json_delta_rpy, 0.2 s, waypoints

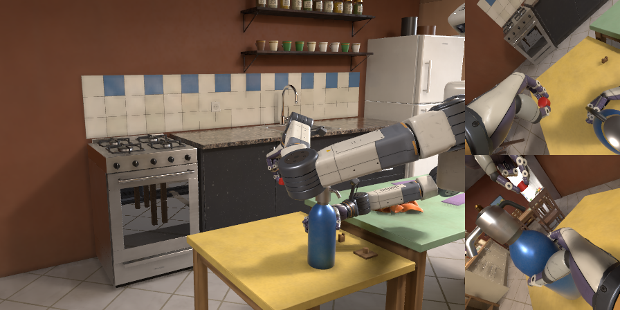R 478 36 139, -33 92 -21, 94 34 0, 88, tips 15 -3 125, 21 104 125, 4 96 126, -13 96 122, -28 95 107. L 602 84 285, 0 0 -100, -91 41 0, 16, tips 15 -31 124, 23 -61 125, 6 -63 125, -10 -43 56, -22 -42 51. Base. Camera -151 1212 641, 64 -74 -20, -76 -65 -1

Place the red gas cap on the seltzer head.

{"right": {"position": {"x": 0.0, "y": 0.1, "z": -0.1}, "rotation": {"roll": -0.2, "pitch": 0.1, "yaw": 0.0}, "grip": 0.77, "thumb": {"thumb_x": 1.8, "thumb_y": 31.9, "thumb_z": 1.0}, "index": {"index_x": 0.1, "index_y": -9.7, "index_z": 2.3}, "middle": {"middle_x": -0.3, "middle_y": -10.0, "middle_z": -0.1}, "ring": {"ring_x": 0.0, "ring_y": -5.1, "ring_z": 0.9}, "little": {"little_x": -0.3, "little_y": 1.4, "little_z": -0.7}}, "left": {"position": {"x": -36.6, "y": -15.0, "z": 39.0}, "rotation": {"roll": 0.1, "pitch": 0.5, "yaw": 8.5}, "grip": 0.02, "thumb": {"thumb_x": 1.8, "thumb_y": -15.6, "thumb_z": -4.9}, "index": {"index_x": -1.4, "index_y": 8.0, "index_z": -2.5}, "middle": {"middle_x": -0.5, "middle_y": 7.6, "middle_z": -2.8}, "ring": {"ring_x": -0.2, "ring_y": 0.5, "ring_z": 0.6}, "little": {"little_x": 0.3, "little_y": 0.0, "little_z": -0.1}}}
